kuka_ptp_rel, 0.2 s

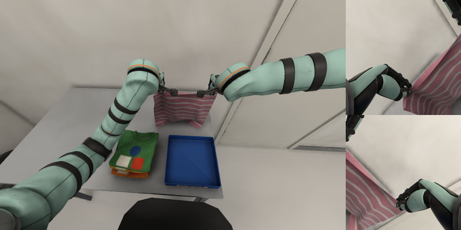R joints 108 58 -98 120 69 -81 124, 529 -110 263, 25 0 -97, 97 -1 25, 0, tips 13 37 104, 20 42 106, 4 35 104. L joints 50 16 -22 116 54 -134 86, 530 90 263, 25 1 -97, -97 1 -25, 0, tips 13 -33 104, 21 -41 105, 4 -40 105. Torso joints 272. Base. Camera 124 6 596, 64 6 -77, 8 -100 -1

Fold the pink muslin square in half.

R: PTP_REL {A1 1.58, A2 0.81, A3 0.63, A4 0.06, A5 1.99, A6 -0.08, A7 -1.23}
L: PTP_REL {A1 1.49, A2 -0.96, A3 1.31, A4 0.17, A5 1.71, A6 -3.34, A7 1.30}
SET_torso({t1 -1.1})
